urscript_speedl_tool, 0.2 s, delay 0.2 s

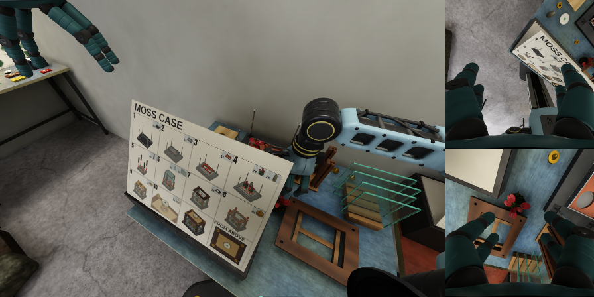R 193 423 262, 0 100 1, 11 -1 99, 68, tips 19 -42 131, 19 42 131, -19 42 131, -19 -42 131. L -276 116 317, 0 100 0, 99 0 15, 112, tips 19 66 131, 19 -66 131, -19 -66 131, -19 66 131. Base. Head -8 48. Camera 598, 0 74 67, 100 0 0

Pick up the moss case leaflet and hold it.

speedl(in_tool([-0.001, -0.001, 0.006, 0.00, 0.00, 0.00]), a=5) # right
rq_move(99) # right
set_thumb([0.000, 0.000, 0.000]) # right
set_index([0.000, 0.000, 0.000]) # right
set_middle([0.000, 0.000, 0.000]) # right
set_ring([0.000, 0.000, 0.000]) # right
speedl(in_tool([0.000, 0.000, 0.000, 0.00, 0.00, 0.00]), a=5) # left
rq_move(0) # left
set_thumb([0.000, 0.000, 0.000]) # left
set_index([0.000, 0.000, 0.000]) # left
set_middle([0.000, 0.000, 0.000]) # left
set_ring([0.000, 0.000, 0.000]) # left
set_base([0.000, 0.000, 0.00])
set_head([0.00, 0.00])
